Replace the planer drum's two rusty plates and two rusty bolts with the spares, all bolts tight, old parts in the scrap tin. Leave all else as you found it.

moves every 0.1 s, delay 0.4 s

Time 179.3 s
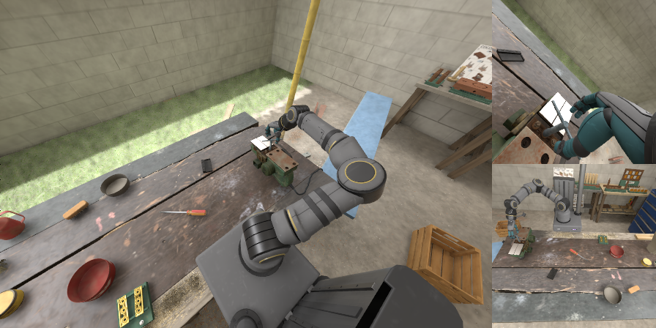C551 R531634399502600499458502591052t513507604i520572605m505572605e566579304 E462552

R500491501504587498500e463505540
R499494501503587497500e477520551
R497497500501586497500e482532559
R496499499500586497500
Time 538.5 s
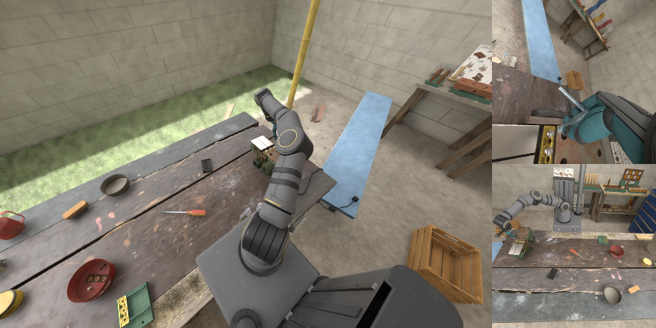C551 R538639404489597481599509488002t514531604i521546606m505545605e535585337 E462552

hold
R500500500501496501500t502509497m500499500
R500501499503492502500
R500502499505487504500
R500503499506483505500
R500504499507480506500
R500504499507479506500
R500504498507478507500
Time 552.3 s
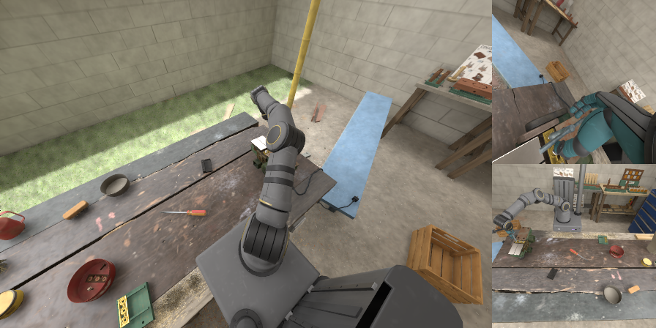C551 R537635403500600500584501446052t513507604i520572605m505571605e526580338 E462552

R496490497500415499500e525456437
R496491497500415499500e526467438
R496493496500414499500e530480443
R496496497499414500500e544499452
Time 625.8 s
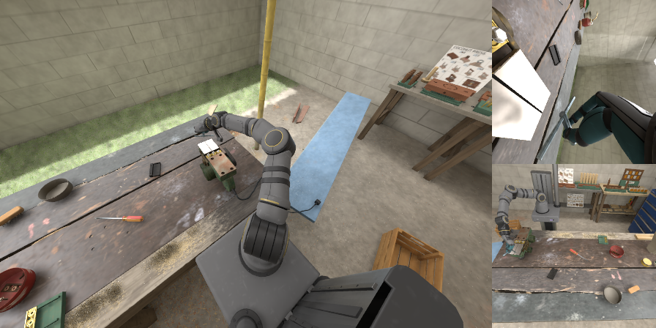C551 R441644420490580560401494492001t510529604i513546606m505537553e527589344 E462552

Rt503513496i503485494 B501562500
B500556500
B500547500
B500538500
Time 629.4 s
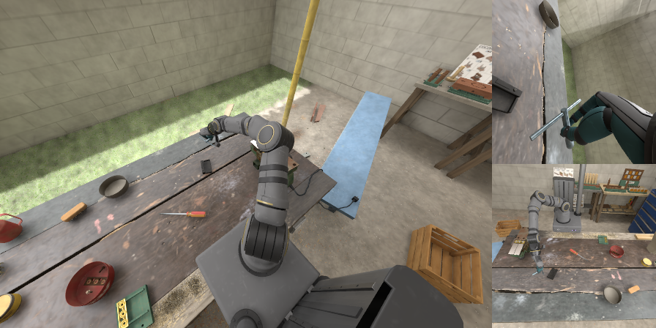C551 R449653417503592538404492528001t515528605i513546606m505537553e521581339 E462552

R509508498493519516500
R508506498494519517500
R509506498495519518500
R508506498496518518500
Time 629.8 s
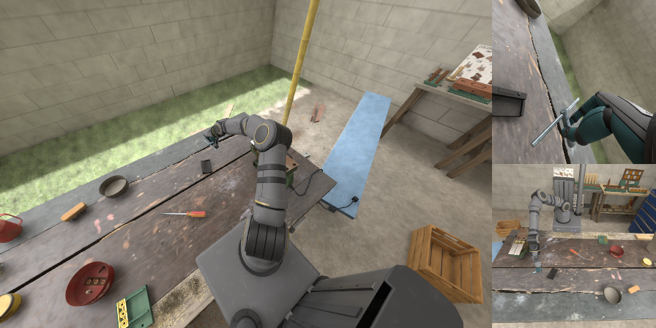C551 R453657415503597524414491550001t513529605i513547606m505537553e518578338 E462552

R508506497496518518500t500513495i502485494
R508507497496518518500
R508507497495519518500
R508507497495519519500
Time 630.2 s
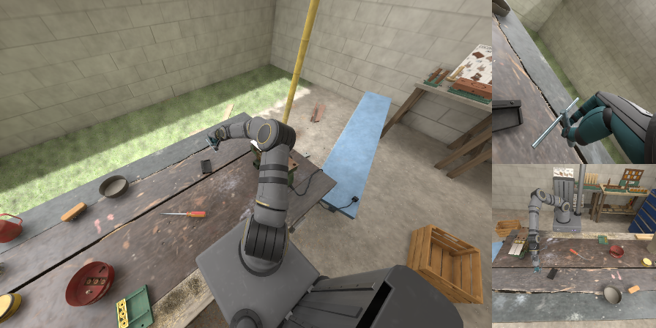C551 R455659414490598518428480566001t513529605i513547606m505537553e520577337 E462552

R508507498495519519500
R508507498496519518500
R507507497496519518500
R507507497496519518500
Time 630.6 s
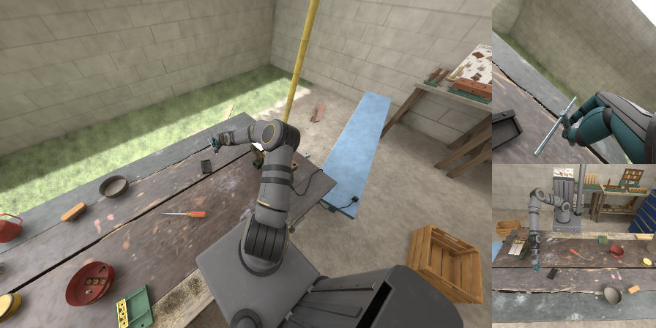C551 R457661413475595517447472580001t511528604i513546606m505537553e523577337 E462552

R507507496495519518500
R508507497495518518500
R507507496495518518500
R507507497496519518500
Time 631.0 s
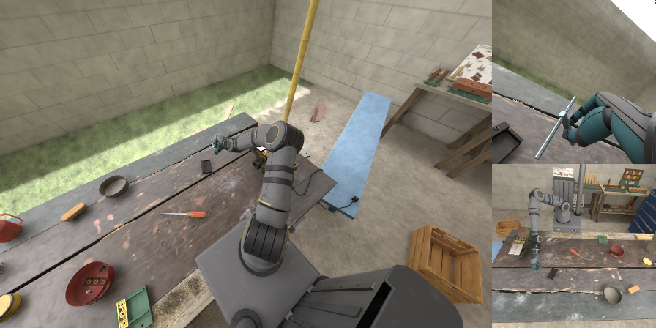C551 R459663413460590519469468590001t511528604i513546606m505537553e526579337 E462552

R507508496496519518500
R507508496496519518500
R507508496495519519500t503514496
R506507496495519519500
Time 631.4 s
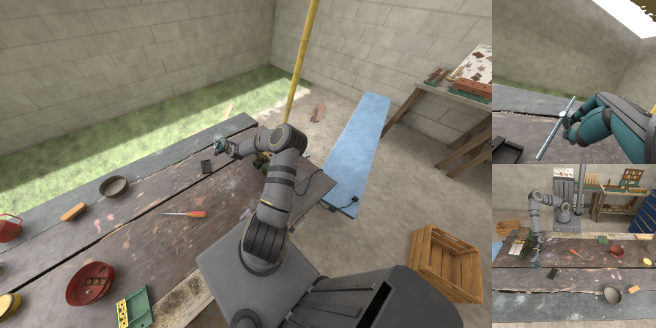C551 R460665412448582523493469595001t510528604i513546606m505537553e529582338 E462552

R506508496495519519500
R506508497496519518500
R505508497496518518500
R504508497496518517500
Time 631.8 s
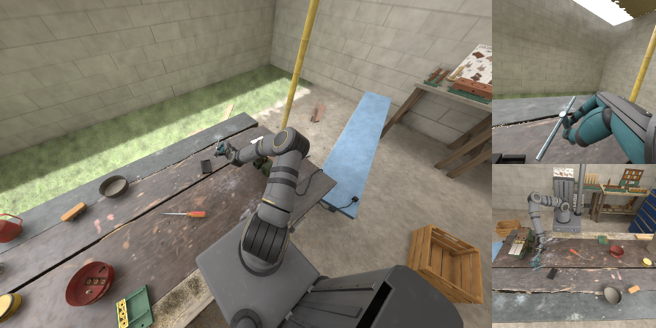C551 R462668411438572531518475595001t510528604i513546606m505537553e533586339 E462552

R504509497496516516500
R504515497497512512500
R503520498
R503518499
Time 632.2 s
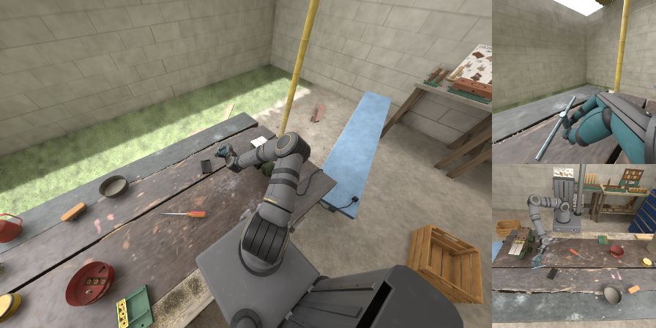C551 R464670410432562540540485590001t510528605i513546606m505537553e535591340 E462552

hold
hold
hold
Rt504514496i502487495
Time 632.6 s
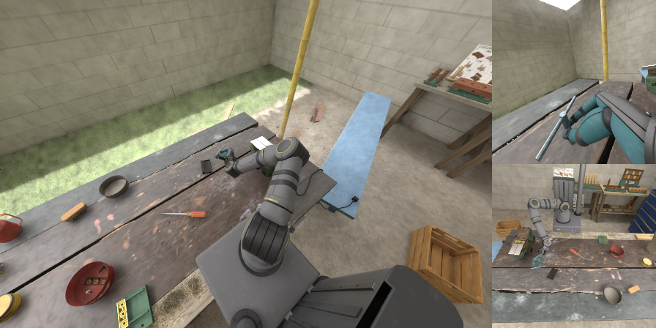C551 R465674410430555547552494585001t510528605i514546606m505537553e536598341 E462552

hold
hold
hold
hold
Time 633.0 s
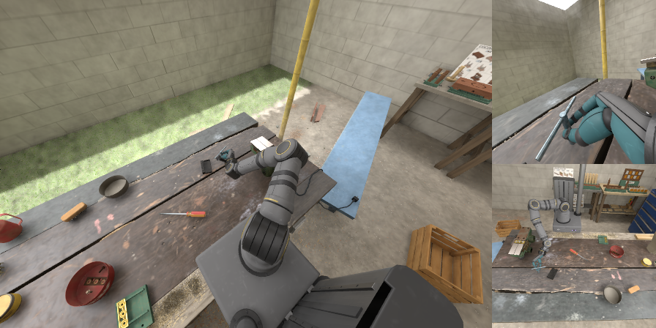C551 R465676409430554547553494585001t510528605i514546606m505537553e536600341 E462552

hold
R499501501496501501500
R499502501492501503500
R500503502490501503500
R500504502490500503500
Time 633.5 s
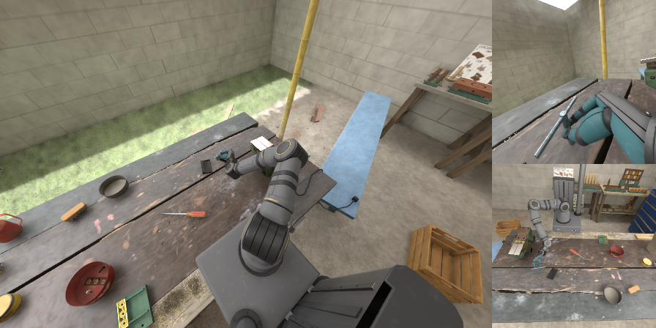C551 R465676409430554547553494585001t511528605i513546606m505537553e536600341 E462552

R500505502492500502500
R500507501
hold
hold
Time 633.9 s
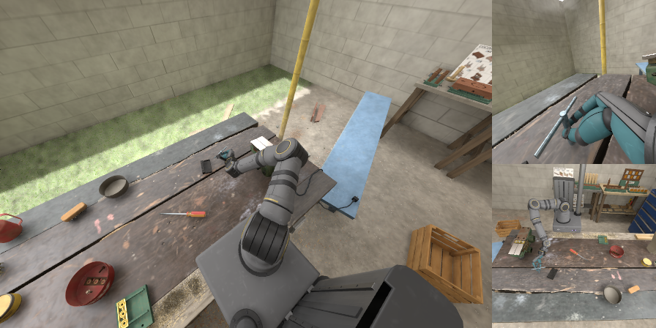C551 R465677410430556544553501585001t511528605i513546606m505537553e536599341 E462552

hold
Rt502511497i502490497
Rt501504499i501497499
Rt500499500i500501500
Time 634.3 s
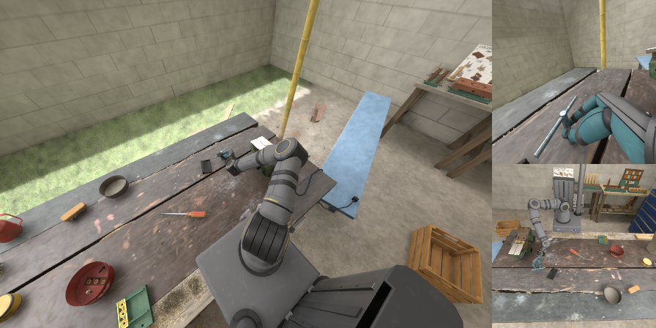C551 R465679410429557540553507584001t512528605i513546606m505537553e536599341 E462552

Rt500499500
Rt500498500i499502500
Rt500498500i500502500
Rt500495499i499507499m500500501
Rt500491499i499511499m500499504
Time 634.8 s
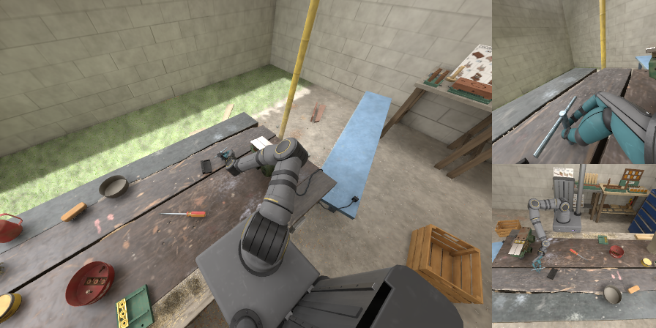C551 R465679410429557540553507584003t512527605i514547606m505537553e536599341 E462552

Rt501494500
Rt501497500i500506500m500499506
hold
Rm500500504
Rt500501500m500501503
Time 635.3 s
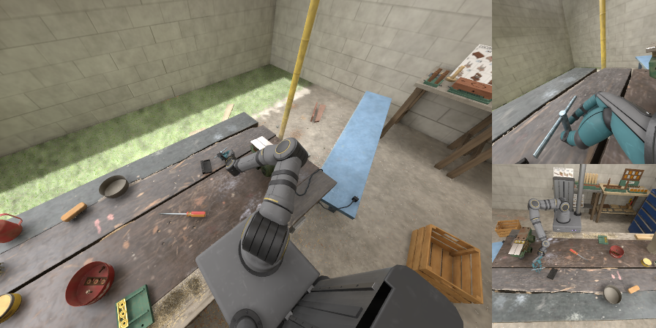C551 R465679410429558540553507584010t512522604i513553605m505537554e536599341 E462552

Rm500500502
Rm500500502
Rm500500501
hold
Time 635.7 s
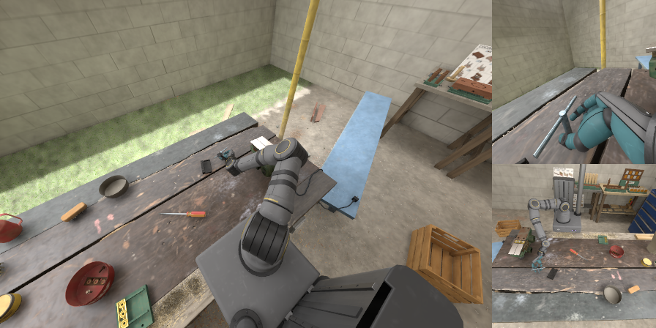C551 R465679410429557540553507584016t512519604i513559605m505536560e536599341 E462552

hold
R507495496
R513489492
R518485490e518487489
R518485490
R513490493
hold
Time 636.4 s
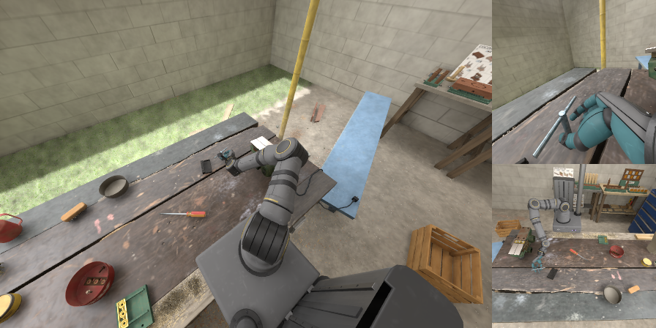C551 R466678409429558540553507584015t513520604i513559605m505536562e536599341 E462552

R503497498
hold
hold
hold
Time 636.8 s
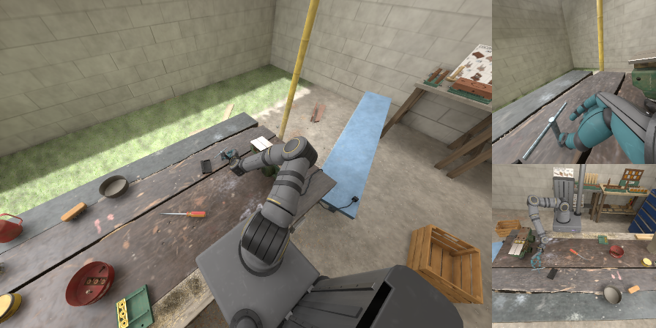C551 R471674407429557540553507584015t513520604i513559605m505536562e541595338 E462552

hold
Rt500497501i500504501m500500504
Rt500488502i502514502m499504519
Rt500477500i504523500m498523536
Rt500474498i506525498m499541538
Rt500480497i505517497m501549525
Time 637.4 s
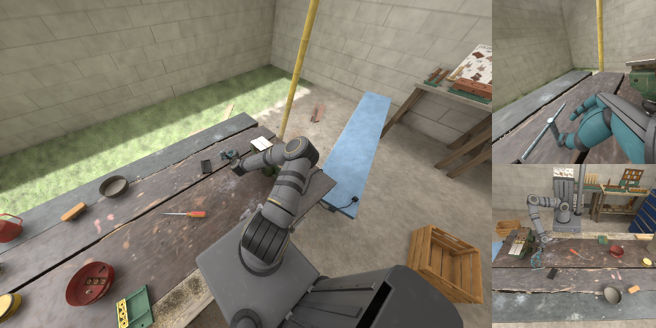C551 R471674406429557540553507584015t513520604i513559605m505536562e542594337 E462552

Ri504509498m502533509
Rm502519501
hold
Rt500503501i500497501m500500499
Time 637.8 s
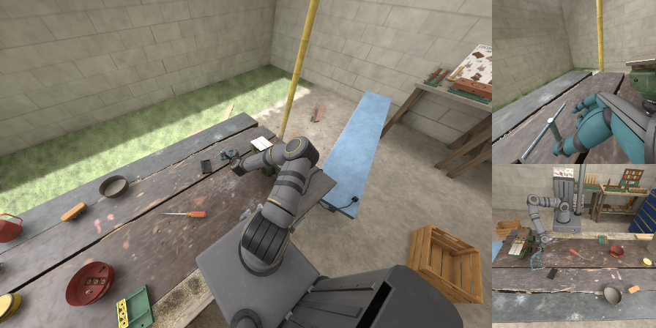C551 R471674406429557540553507584053t512501606i516580606m503553596e542594337 E462552

R499491500t500511501i500490501m500492499
R499479500t500516501i500486501m500489500
R498470501500498499500i500488500m500488500
R496468502501495497500t500511500i500490500m500488501
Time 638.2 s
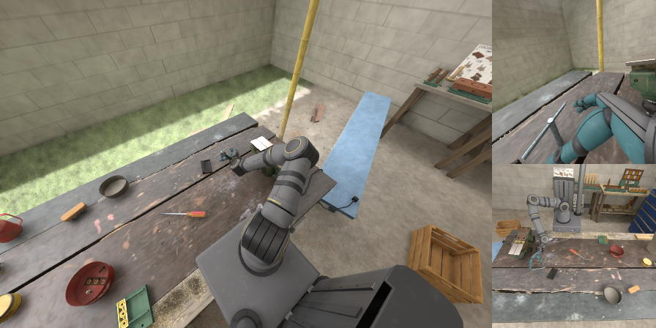C551 R471674406429557540553507584080t512490603i520589604m506588606e542594337 E462552

R495475503502487491500t500512500i500489500m500488500
R495483504504478484500t500514500i500488500m500488500
R494491505506469477500t500513500i500489500m500488500
R494495505507463473500t501500500i500498500m500496500
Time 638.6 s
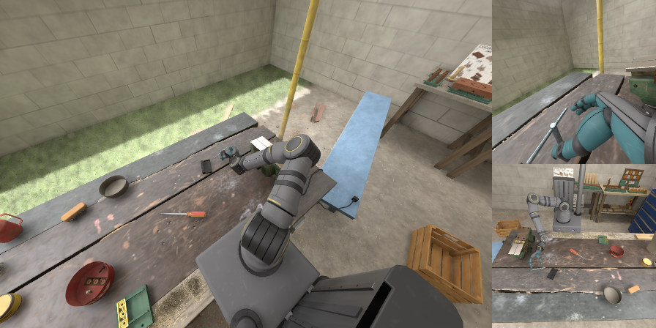C551 R471669406429558540553507585060t512504605i520576606m506578605e542590336 E462552

R493498505507460471500t501504499i500497499m500497499
R493499505507459470500t500501500i500496500m500497500
R493501505507459469500t500502500i500497500m500498500
R491501505507459469500t500505499i500497500m500496499
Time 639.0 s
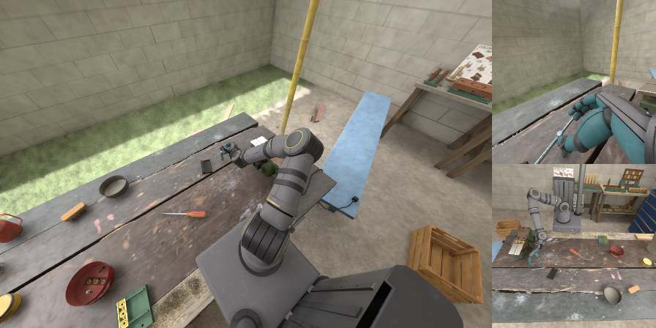C551 R469663407430565530537498593033t512518605i520563606m505564606e540582334 E462552

R491503505508459469500t500502500i500497500m500497500
R490503505507459470500t500503500m500498500
R490504504507459470500t500498500i500499500m500501500
R490503504507461471500t500501500i500499500m500499500
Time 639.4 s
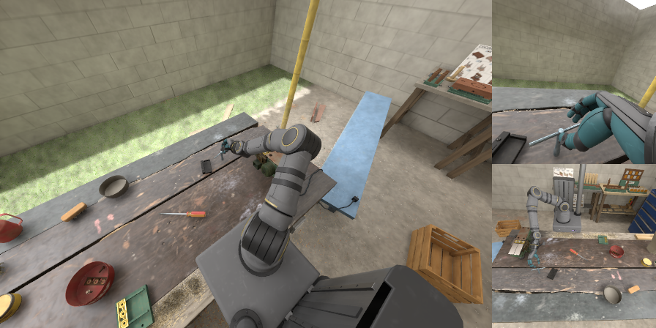C551 R467663408445583509493485599027t513520604i520559605m505560605e537579334 E462552

R491503503506466475500t499500500
R493502502505472480500t500501500
R496502501503481486500
hold
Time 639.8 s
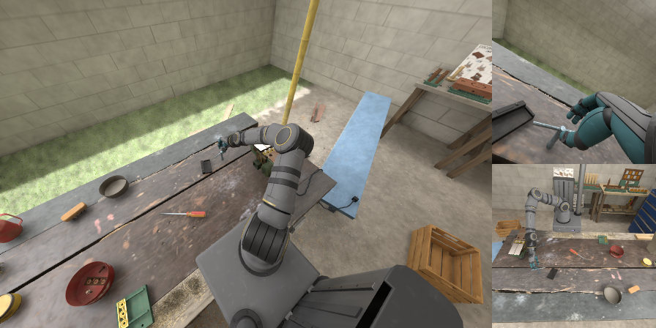C551 R465665409473596498448487584022t513522604i520557605m505558605e532581336 E462552

Ri500501500
R499500500
hold
hold
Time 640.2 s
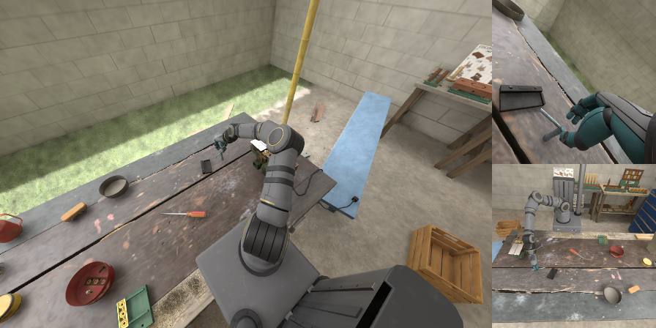C551 R464666409497600499422498563021t513522604i520556605m505557605e528584339 E462552

hold
hold
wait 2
R500510501500502500500
R500521501500503500500
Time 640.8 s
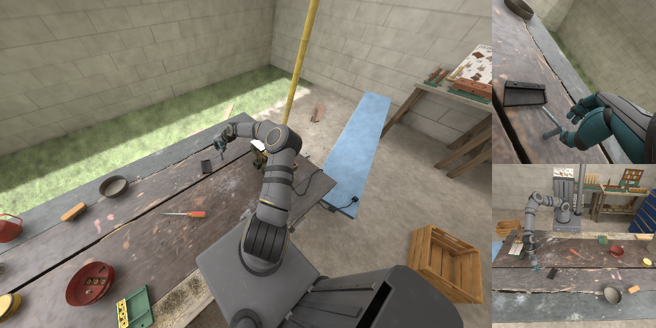C551 R464666410500600500420500559022t513522604i520557605m505557605e527584339 E462552

R500531501
R500536500
R500535500
R500532500
R500522500
hold
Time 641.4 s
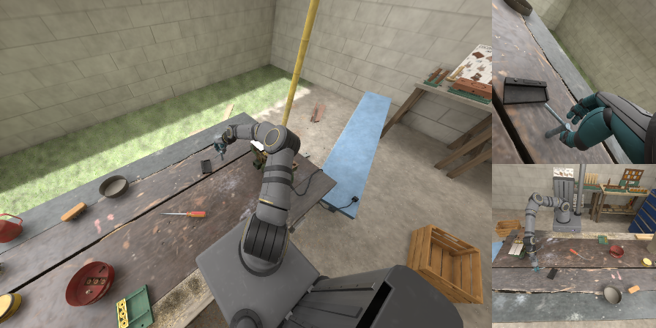C551 R464671410500600500421500561022t513522604i520557605m505557605e526586340 E462552

R500505500
Rt500502500i500497500m500498500
Rt500504500i500495500m500495500
Ri500495500
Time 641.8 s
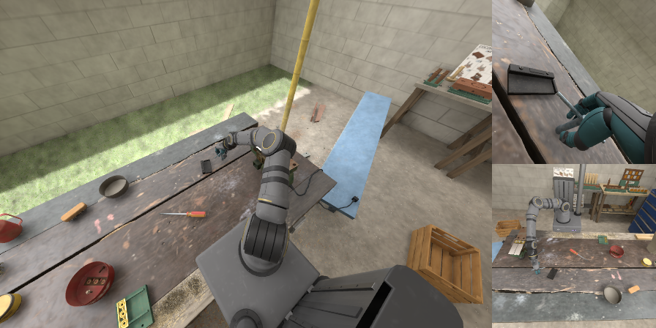C551 R464681410500600500421500561022t513522604i520557605m505557605e525592343 E462552

Rt500504500i500495500m500495500
Rt500503500i500494500m500495500
Rt500503500i500494500m500495500
Rt500503500i500494500m500495500
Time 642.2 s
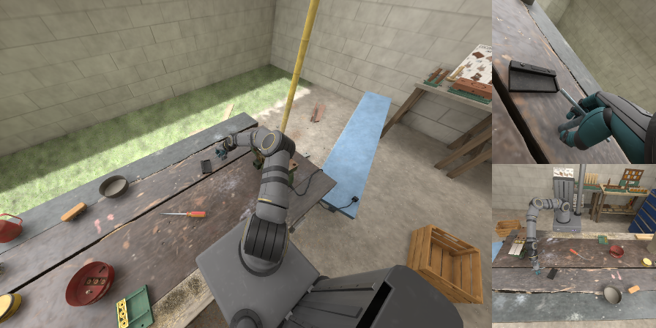C551 R464682410500600500421500561018t513524604i520555605m505555605e525593343 E462552

Rt500504500i500494500m500495500
Rt500499500i500499499m500495500
Rt500503499i499497499m500499499
Rt501507498i499496498m500498498
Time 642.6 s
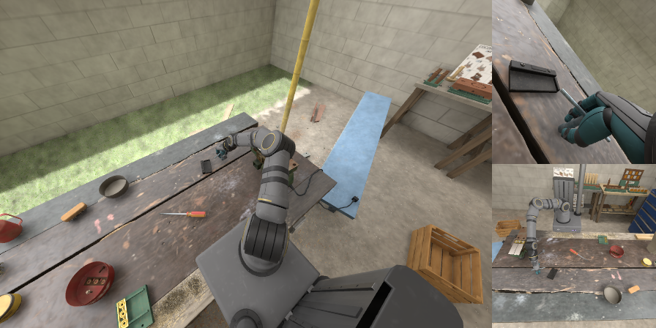C551 R464682410500600500421500561008t513528604i520549606m505549605e525593343 E462552

Rt501513496i499495498m499497497
hold
Ri498494498m499495498
Rm500495498
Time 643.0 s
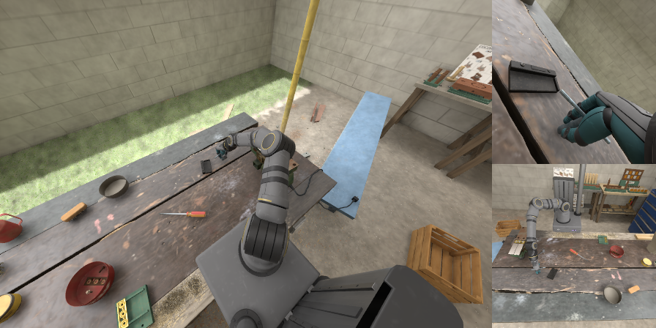C551 R464682410500600500421500561005t513527605i520545606m506545606e525593343 E462552

hold
Rt501508497i499495498m500496498
hold
hold
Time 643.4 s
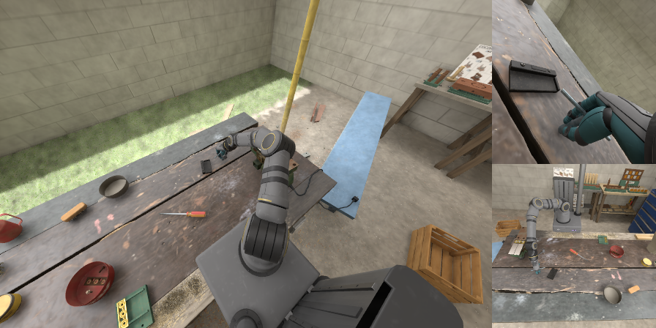C551 R464682410500600500421500561002t513530604i521545605m505546605e525593343 E462552

R501487500
R503474500500502500500
R511459499500508499500
R520450498499515498500
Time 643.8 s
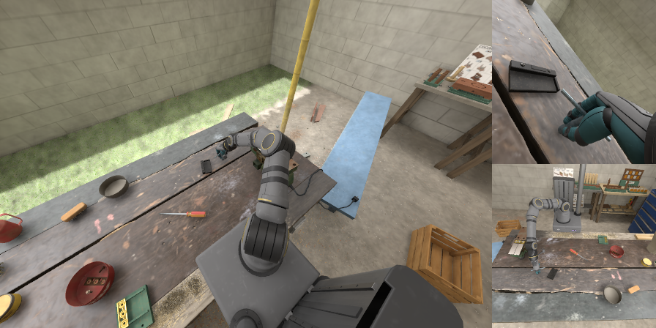C551 R464682410500600500421500561003t513530604i521545605m505546605e525593343 E462552

R532441497498524496500
R542435496497531495500t501510497i498495498m500495498
R549429495496535495500
R553428495496538495500
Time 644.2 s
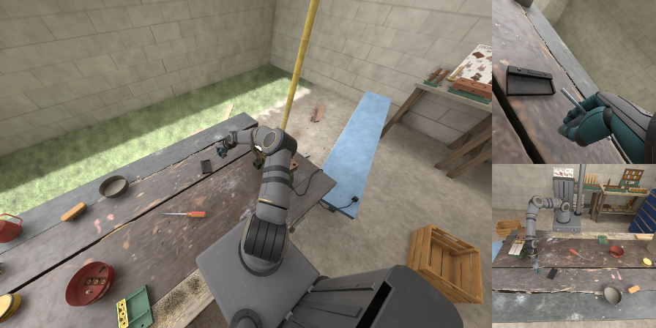C551 R465677410500600500422500563002t513530604i521545605m505546605e525588341 E462552

R558437495495542495500i498494498
R561450495494545495500
R565467495493548496500
R568481495492550496500
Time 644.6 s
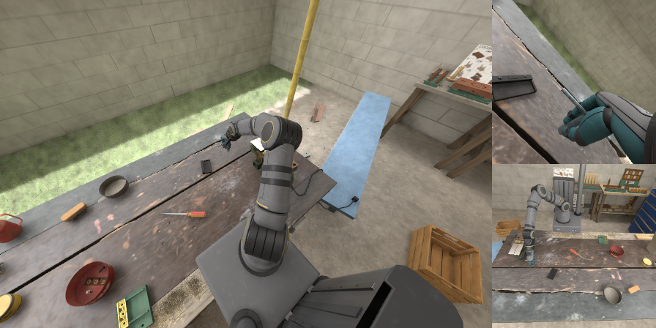C551 R475659409504600497442505581002t513530604i520545605m505546605e522569331 E462552

R571491495492551497500
R572496495491552498500
R572498495491552499500
R572499494491552499500e506511514
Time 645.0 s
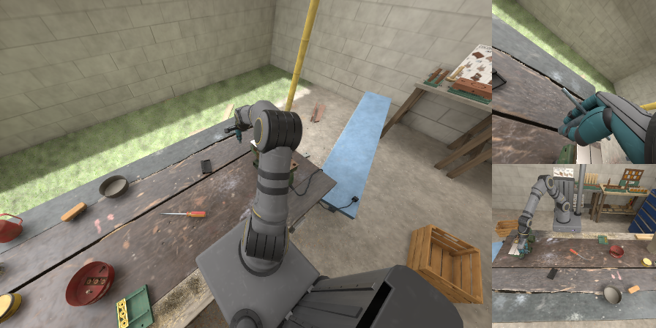C551 R493642407505599489483512598002t513530604i520545606m505546605e516557320 E462552

R570500494492550500500
R566501494492547501500
R553505495494538502500
R538508496496527501500
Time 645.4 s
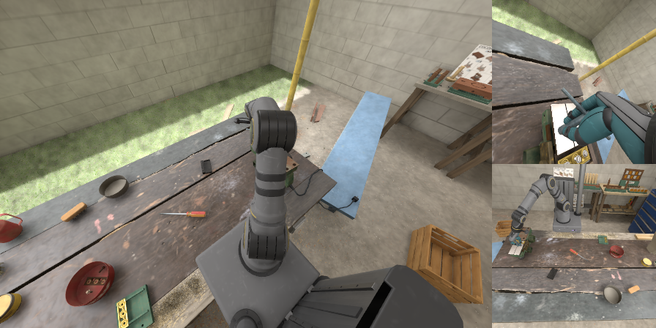C551 R514640406498598479535520591002t513530604i520545606m505546605e514557319 E462552

R522508497497516501500
hold
R504502500
R501501500500501499500
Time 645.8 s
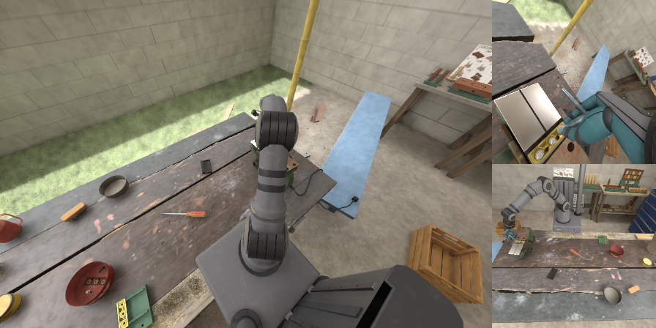C551 R534640404485596475574528562002t513530604i520545606m505546605e517561324 E462552

hold
hold
hold
hold
